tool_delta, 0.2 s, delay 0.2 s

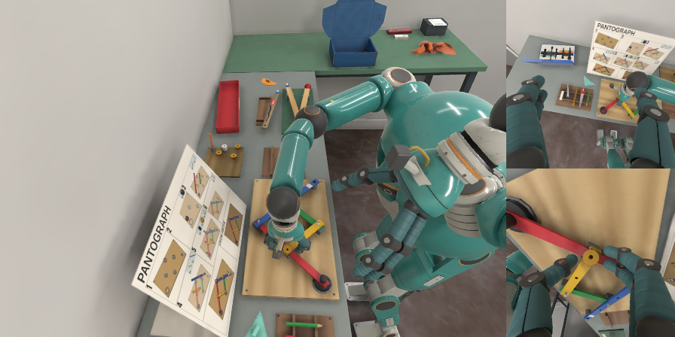R 48 751 485, 7 98 16, -95 2 31, 38, tips 0 -28 146, 12 27 147, -12 27 147. L 121 374 278, -68 73 1, -5 -6 100, 126, tips 0 75 145, 12 -74 147, -12 -74 147. Base. Camera 809, -4 68 73, 100 6 0

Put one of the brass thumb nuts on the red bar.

R500500500500500500485t500508500i500492500m500491500 L500500500 B500500500
